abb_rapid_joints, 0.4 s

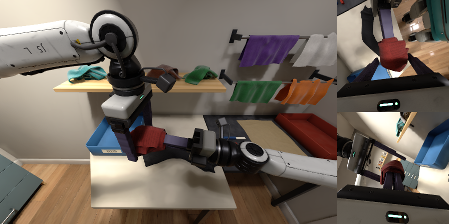R joints 60 56 -81 133 158 0 161, 370 52 316, 24 97 0, 30 -8 -95, 4. L joints 111 29 -87 109 -68 96 -22, 373 80 303, 0 0 -100, -97 24 0, 105. Torso joints 394. Base. Head 0 38. Camera 157 0 576, 79 0 -61, 0 -100 0
T_ROB_R: MoveAbsJ [60.1,55.6,-80.8,133.0,157.8,0.0,161.4], vmax, fine, tool0;
T_ROB_R: g_MoveTo 3.9;
T_ROB_L: MoveAbsJ [111.2,28.6,-86.9,108.7,-68.0,96.1,-21.9], vmax, fine, tool0;
T_ROB_L: g_MoveTo 105.4;
Set_torso [394.2];
Set_base [0.0,0.0,0.0];
Set_head [-0.1,37.8];

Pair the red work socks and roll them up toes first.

T_ROB_L: MoveAbsJ [110.7,28.6,-87.1,109.0,-68.5,95.6,-22.0], vmax, fine, tool0;
